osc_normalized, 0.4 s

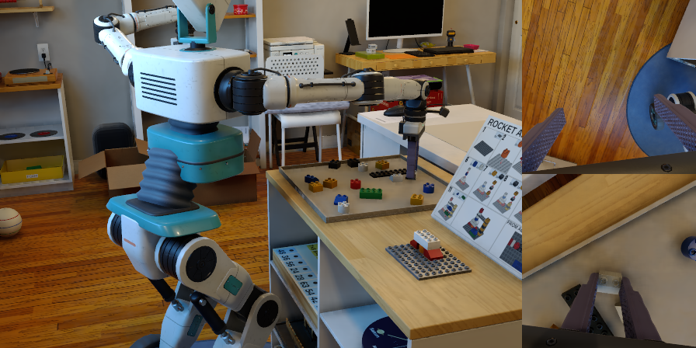R 619 -334 26, 0 0 -100, -90 -43 0, 31. L 383 503 238, 0 0 -100, 0 -100 0, 128. Base. Camera -940 -1389 640, 63 71 -32, 74 -67 -3

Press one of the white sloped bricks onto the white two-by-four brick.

[-0.010, -0.002, 0.143, -0.001, 0.001, -0.006, 0.68, 0.000, 0.000, 0.000, 0.000, 0.000, 0.000, -1.00, 0.000, 0.000, 0.000]
